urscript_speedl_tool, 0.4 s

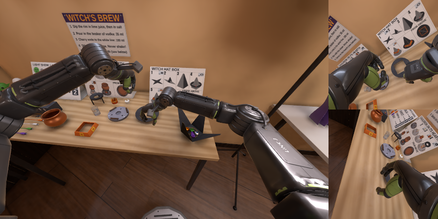R -82 458 418, -1 100 -2, -85 0 52, 44, tips 15 17 124, 24 76 125, 6 76 126, -10 40 66, -22 39 59. L -150 276 447, 2 99 15, -12 15 -98, 0, tips 17 -37 106, 19 -57 108, 6 -43 75, -9 -41 66, -21 -39 60. Base. Head -3 41. Camera 577, 0 66 75, 100 0 0

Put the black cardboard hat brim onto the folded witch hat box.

speedl(in_tool([-0.001, 0.000, 0.000, 0.00, 0.00, 0.00]), a=5) # right
rq_move(139) # right
set_thumb([0.000, 0.000, 0.000]) # right
set_index([0.000, 0.000, 0.000]) # right
set_middle([0.000, 0.000, 0.000]) # right
set_ring([0.000, 0.000, 0.000]) # right
set_little([0.000, 0.000, 0.000]) # right
speedl(in_tool([0.000, -0.001, 0.000, 0.00, 0.00, 0.00]), a=5) # left
rq_move(255) # left
set_thumb([0.000, 0.000, 0.000]) # left
set_index([0.000, 0.000, 0.000]) # left
set_middle([0.000, 0.000, 0.000]) # left
set_ring([0.000, 0.000, 0.000]) # left
set_little([0.000, 0.000, 0.000]) # left
set_base([0.136, 0.247, -0.437])
set_head([0.00, 0.00])
